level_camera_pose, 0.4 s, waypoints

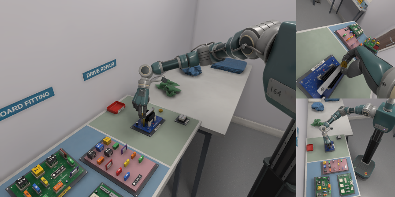R -17 580 771, 0 100 1, -23 1 -97, 17, tips 15 30 124, 24 62 126, 6 62 125, -10 43 56, -22 41 51. Base. Camera 681, 0 53 85, 100 -1 0
R496645443500600501477501403017t500500500i500500500m500500500r500500500l500500500 B500500500

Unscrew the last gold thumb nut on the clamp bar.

R495645443500600501551501414003t501518495i498489496m500493497r499500500l501499501
